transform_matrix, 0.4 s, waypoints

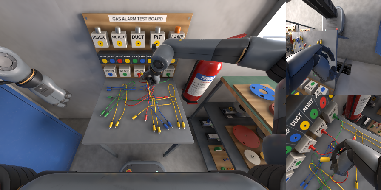R 569 -9 903, 28 72 -64, 25 -70 -67, 0, tips 16 40 106, 24 49 107, 6 45 63, -14 43 56. L 407 371 945, 62 31 -73, 44 63 64, 6, tips 17 -30 107, 25 -62 109, 6 -44 75, -13 -40 67. Base. Head 0 50. Camera 127 0 1281, 65 0 -76, 0 -100 0
right matrix: 0.929 0.248 0.276 0.569 -0.027 -0.697 0.717 -0.009 0.370 -0.673 -0.640 0.903; gripper: 0.000; thumb: 0.016 0.040 0.106; index: 0.024 0.049 0.107; middle: 0.006 0.045 0.063; ring: -0.014 0.043 0.056
left matrix: -0.652 0.441 0.617 0.407 0.714 0.630 0.305 0.371 -0.254 0.640 -0.726 0.945; gripper: 0.006; thumb: 0.017 -0.030 0.107; index: 0.025 -0.062 0.109; middle: 0.006 -0.044 0.075; ring: -0.013 -0.040 0.067
base: 0.000 0.000 0.000
head: -0.001 0.869

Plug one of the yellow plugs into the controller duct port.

right matrix: 0.857 -0.163 0.488 0.603 -0.490 -0.550 0.676 -0.024 0.158 -0.819 -0.552 0.928; thumb: 0.019 0.053 0.100; index: 0.023 0.038 0.100; middle: 0.006 0.045 0.064; ring: -0.013 0.043 0.056
left matrix: -0.652 0.441 0.617 0.407 0.714 0.630 0.306 0.371 -0.254 0.640 -0.726 0.944; thumb: 0.018 -0.029 0.107; middle: 0.006 -0.044 0.074; ring: -0.013 -0.040 0.066
